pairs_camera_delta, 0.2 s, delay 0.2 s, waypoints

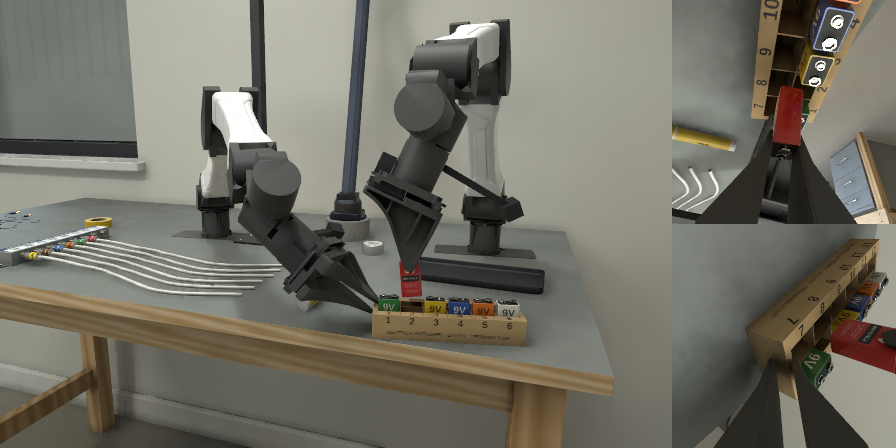R 45 103 681, 73 66 -20, 62 -75 -21, 13. L 97 49 662, -42 90 13, -13 9 -99, 16. Camera 1074, 0 -98 -21

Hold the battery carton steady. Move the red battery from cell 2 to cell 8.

R: position x=+0 y=+0 z=+0 rotation rx=+0.0 ry=+0.0 rz=-0.1 grip=-1 | L: position x=-3 y=+3 z=+9 rotation rx=-3.2 ry=+0.7 rz=-2.0 grip=-10
